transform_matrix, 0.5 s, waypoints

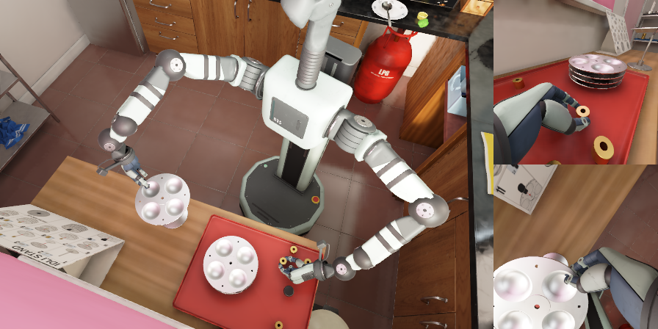R 586 -253 161, 0 82 -57, -1 -57 -82, 0, tips 14 34 104, 20 42 105, 5 42 104, -9 36 47. L 471 256 25, -11 -76 -64, -99 14 0, 9, tips 13 -23 105, 13 -53 105, 5 -38 53, -8 -36 47. Base. Camera 707 274 1049, -39 -30 -87, -62 78 0
right matrix: 1.000 -0.008 -0.003 0.586 -0.002 -0.573 0.819 -0.253 -0.008 -0.819 -0.573 0.161; gripper: 0.000; thumb: 0.014 0.034 0.104; index: 0.020 0.042 0.105; middle: 0.005 0.042 0.104; ring: -0.009 0.036 0.047
left matrix: -0.085 -0.991 -0.107 0.471 -0.632 0.137 -0.763 0.256 0.770 0.003 -0.638 0.025; gripper: 0.009; thumb: 0.013 -0.023 0.105; index: 0.013 -0.053 0.105; middle: 0.005 -0.038 0.053; ring: -0.008 -0.036 0.047
base: 0.000 0.000 0.000

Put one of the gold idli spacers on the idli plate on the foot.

right matrix: 1.000 0.031 0.006 0.587 0.013 -0.580 0.815 -0.253 0.028 -0.814 -0.580 0.162; thumb: 0.017 0.063 0.088; index: 0.016 0.029 0.098; middle: 0.004 0.026 0.092
left matrix: -0.085 -0.991 -0.108 0.471 -0.632 0.137 -0.763 0.256 0.770 0.003 -0.638 0.025; gripper: 0.000; thumb: 0.014 -0.038 0.100; index: 0.015 -0.040 0.101; ring: -0.008 -0.035 0.047
